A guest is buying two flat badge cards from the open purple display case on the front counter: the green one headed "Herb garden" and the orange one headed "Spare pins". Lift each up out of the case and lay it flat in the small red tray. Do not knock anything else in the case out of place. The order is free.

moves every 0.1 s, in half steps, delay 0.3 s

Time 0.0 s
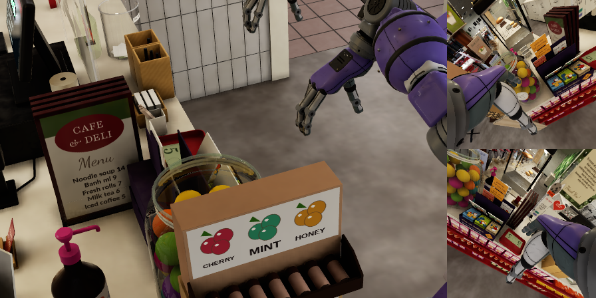C536 R519689627500600500406500467096t515488623i521606624m504606625r487607622e586692664 L539691531500600500594500533096t515512623i521394624m504394625r487393622e583661469

hold
R497504495500500502500t500506501i500494501m500494500r500494500 L501504494e506496493
R491512487497500503500t500511501i500489501m500488500r500488500 L506512483e517490482
R482524473494498509500t500511501i500488501m500488500r500488500 L513526466e524496463
R472536458491498512500t500512500i500488500m500488500r500488500 L520542447
R462546445488498515500t500512500i500489500m500488500r500488500 L523550436
R456554437485498519500t500512500i500489500m500488500r500488500 L521552433
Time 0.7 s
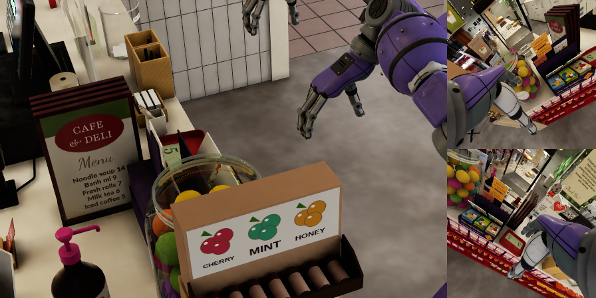C536 R517691625499600499406498466086t515496624i521596626m504598625r487598622e587691665 L540693529500600500594500533096t515512623i521394624m504394625r487393622e584660467

R453560434484498521500t500512500i500489500m500488500r500488500 L518544445
R455560435484498521500t500511500i500489500m500488500r500488500 L514530462
R455560435484498521500t500510500i500489500m500489500r500490500 L507518479
R453560434482498520500t500508500i500494500m500495500r500495500
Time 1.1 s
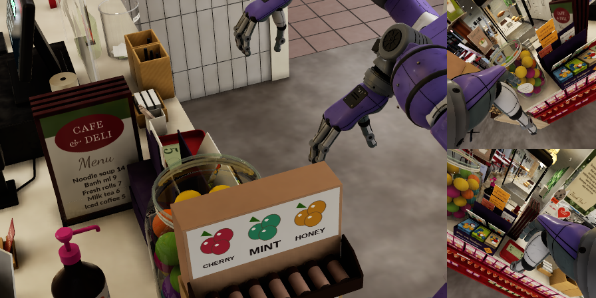C536 R509700613487599490407485466057t515511624i521582626m504583625r488583622e592690666 L544703516500600500594500533096t515512623i521394624m504394625r487393622e589665455

R451562432482498520500t500502500i500496500m500497500r500497500
R453560432484498521500t500499500 L500500500
R457558435484498521500t500504499i500496499m500497499
R460554440487498519500t500502500i500500499m500499500
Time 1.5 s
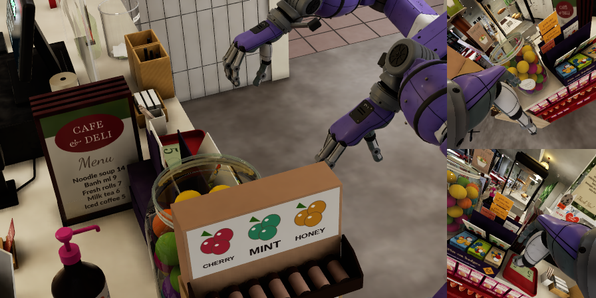C536 R499713599474594479411468467034t515522624i521571626m504571625r488572622e590691665 L546706513500600500594500533096t515512623i521394624m504394625r487393622e592669449

R467542452488498515500i500501500
R477528467491498510500
R488516482497500505500
R494508492499500504500
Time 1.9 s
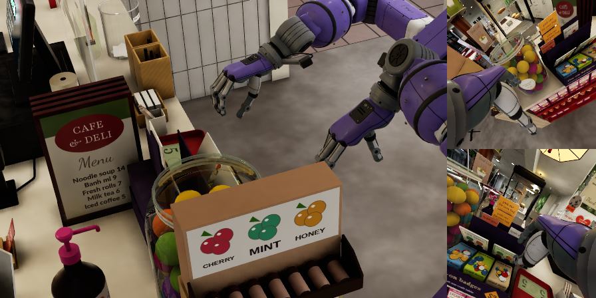C536 R490724586463588470417454470030t515524624i521568625m504569625r488570622e581697663 L546706513500600500594500533096t515512623i521394624m504394625r487393622e592669449

hold
R500500500
hold
hold
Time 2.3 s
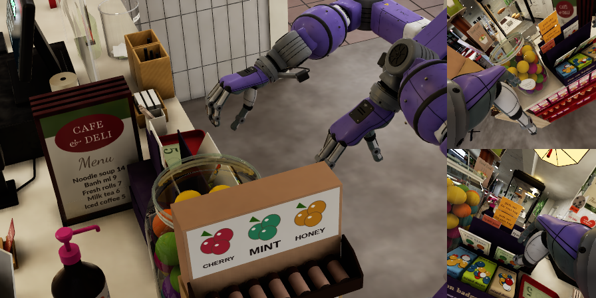C536 R487727583459585467419450470031t515523624i521570625m504570625r488570622e578700661 L546706513500600500594500533096t515512623i521394624m504394625r487393622e592669449

hold
R495506497
R490514491
R483526485
R478534482
R476538481
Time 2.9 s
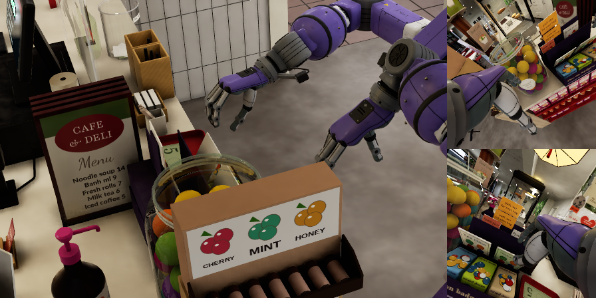C536 R487727582459585467419450471031t515523624i521570625m504570625r488570622e577701661 L546706513500600500594500533096t515512623i521394624m504394625r487393622e592669449

R479534484
R482530489
R485528494
R488520497
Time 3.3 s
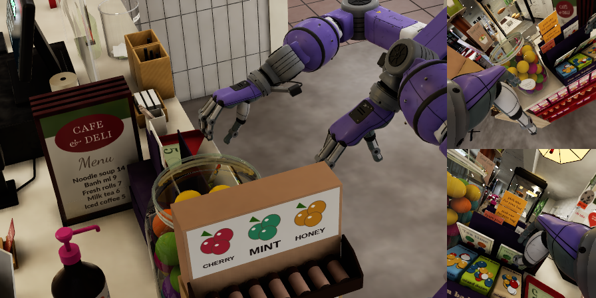C536 R482734579460585467419450470031t515523624i521570625m504570625r488570622e573705659 L546706513500600500594500533096t515512623i521394624m504394625r487393622e592669449

R492512498
R497506497
hold
hold
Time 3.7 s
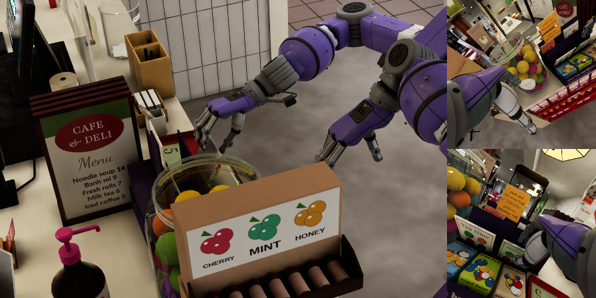C536 R480739578459585467419450470031t515523624i521570625m504570625r488570622e570709657 L546706513500600500594500533096t515512623i521394624m504394625r487393622e592669449

hold
Rt500505500i500495500m500495500r500495500
hold
Rt500505500i500495500m500495500r500495500
Rt500505500i500495500m500495500r500495500
Rt500504500i500495500m500495500r500495500
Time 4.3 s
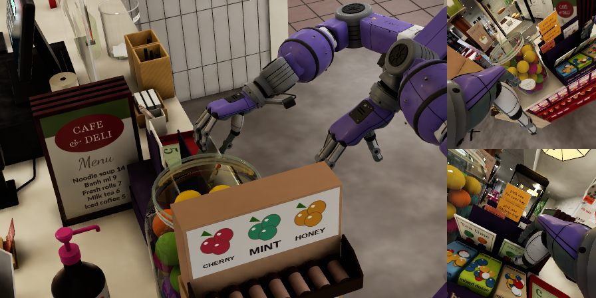C536 R479740577459585467419450470029t515524624i521569625m504569625r488569622e569709656 L546706513500600500594500533096t515512623i521394624m504394625r487393622e592669449

Rt500504500i500494500m500495500r500494500
Rt500505500i500494500m500495500r500494500
Rt500505500i500494500m500495500r500494500
Rt500505500i500494500m500494500r500494500
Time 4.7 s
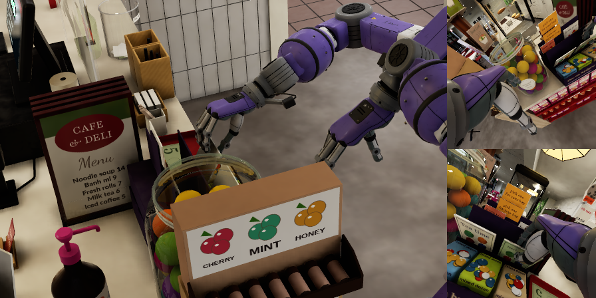C536 R479740577459585467419450470016t515531624i521562626m504562626r488562622e569709656 L546706513500600500594500533096t515512623i521394624m504394625r487393622e592669449

Rt500505500i500494500m500494500r500494500
Rt500505500m500495500
Rt500504498i500497498m500499499r500495499
Rt501509496i500496497m500499498r500497499
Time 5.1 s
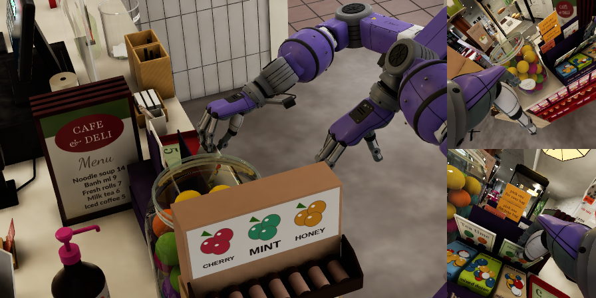C536 R479740577459585467419450470004t515536625i521555626m504555626r488555622e569709656 L546706513500600500594500533096t515512623i521394624m504394625r487393622e592669449

Rt501513495i499494497m500498498
R500496500r501497499
R504488501
R507476504
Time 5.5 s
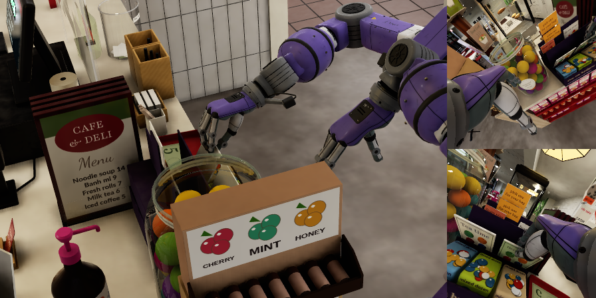C536 R479740577459585467419450470001t515537625i521552625m504553625r487552622e569709656 L546706513500600500594500533096t515512623i521394624m504394625r487393622e592669449

R509462504t501511496
R511450505
R514442503
R512446503
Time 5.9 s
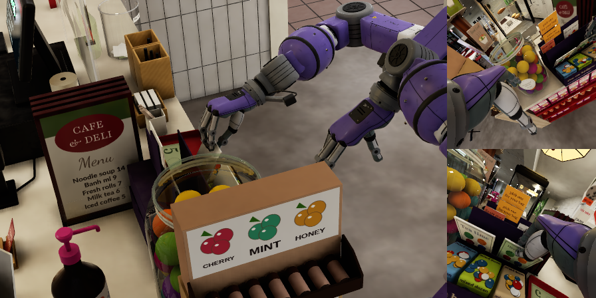C536 R480737578459585467419450470000t515538624i521553626m504553625r487551622e570708657 L546706513500600500594500533096t515512623i521394624m504394625r487393622e592669449

R510458502
R505474503
R501488502
R500496500
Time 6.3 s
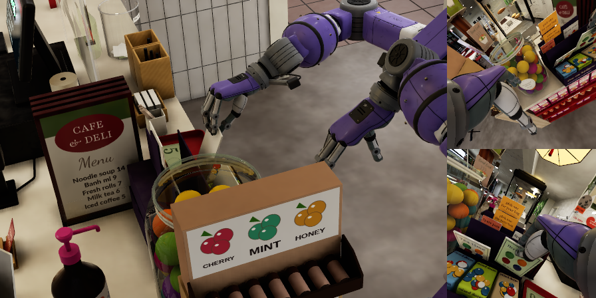C536 R482727578459585467419450471000t516538624i521553626m504553625r488550622e571705658 L546706513500600500594500533096t515512623i521394624m504394625r487393622e592669449

hold
hold
R497500505499504498500
R495498511498510493500
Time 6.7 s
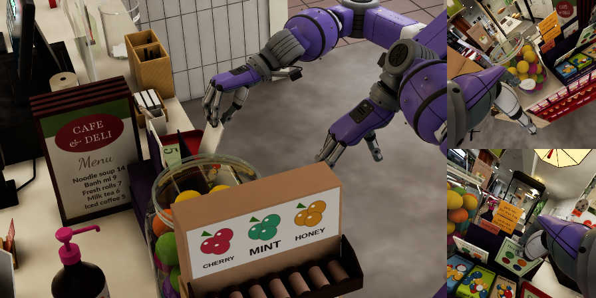C536 R483723579459585467419450471000t516538624i521553626m504553625r488550622e572704658 L546706513500600500594500533096t515512623i521394624m504394625r487393622e592669449

R493496521495518488500
R490496531493526486500
R487496536492530483500
R486496538490532481500
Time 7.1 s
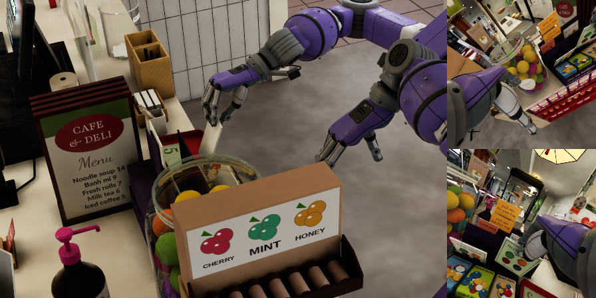C536 R483723580461586468416452475000t516538624i521553626m504553625r488550622e572704658 L546706513500600500594500533096t515512623i521394624m504394625r487393622e592669449

R486496540490534481500
R486496540490534481500
R486496538490532481500e487498493
R486494540490532481500e484498490
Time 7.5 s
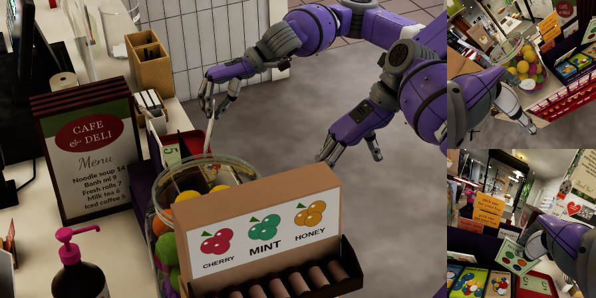C536 R480722588465589470407462497000t516538624i521553626m504553625r488550622e571704658 L546706513500600500594500533096t515512623i521394624m504394625r487393622e592669449

R486494540492532482500e484502490
R486498540493534480500t499510497i500492497r500498499e479502486
R484498539490534481500e477502484
R482502537490534481500
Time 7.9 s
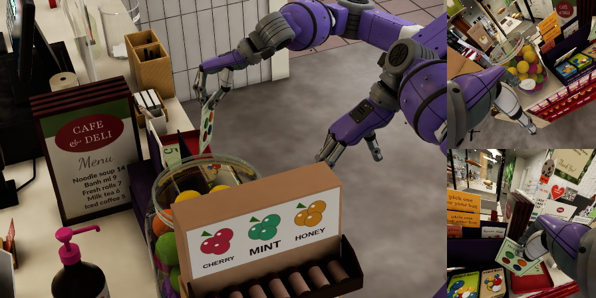C536 R477721596470591472405476521000t516538624i521553626m504553625r488550622e568704656 L546706513500600500594500533096t515512623i521394624m504394625r487393622e592669449

R479510532490534481500
R475520527492532482500
R470530521492532482500
R466534518492532482500
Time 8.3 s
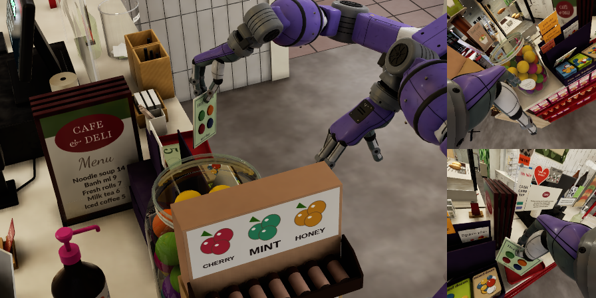C536 R474722604476593472411491545000t515538624i521553626m504552625r487550622e564705653 L546706513500600500594500533096t515512623i521394624m504394625r487393622e592669449

R466536518490534481500
R466536518490534481500
R468536519492534482500
R468536519492532482500
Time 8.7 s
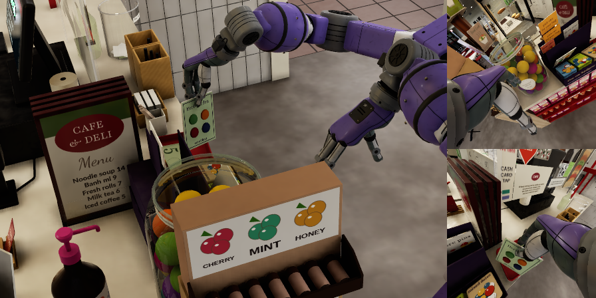C536 R468728608483594470423506564000t515538624i521553626m504552625r487550622e557707646 L546706513500600500594500533096t515512623i521394624m504394625r487393622e592669449

R466536518492532482500
R466536518490532481500
R466536518492532483500
R469536517494532484500
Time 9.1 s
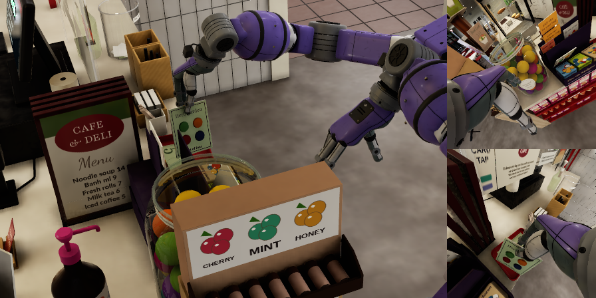C536 R462735612489594467443521579000t515538624i521553626m504552625r487550622e549709638 L546706513500600500594500533096t515512623i521394624m504394625r487393622e592669449

R477538509495526486500
R485538502496518491500
R493536496497510495500
R499536489
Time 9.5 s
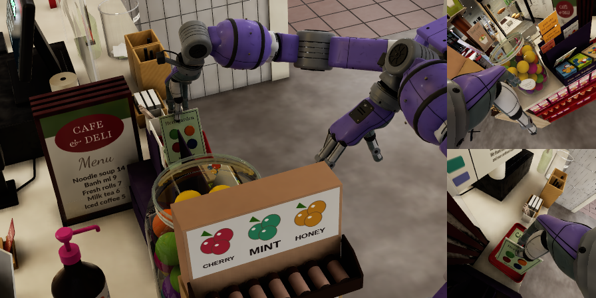C536 R455743616493593464465532588000t515538624i521553626m504552625r487550622e541708625 L546706513500600500594500533096t515512623i521394624m504394625r487393622e592669449

R502534486
R503532486
R502524490
R501516494m500499500r501498499
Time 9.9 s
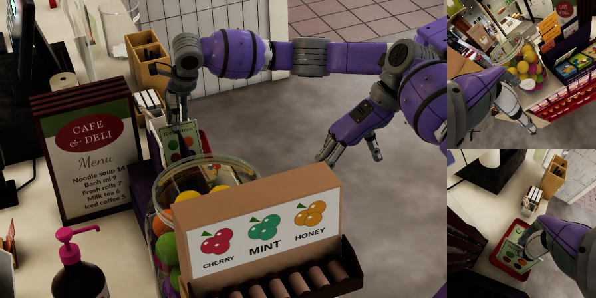C536 R454750614494592462472535589000t515538624i521553626m504552625r487550622e538709619 L546706513500600500594500533096t515512623i521394624m504394625r487393622e592669449

hold
hold
hold
R500500500t500505498i499496498m500500499r500499499
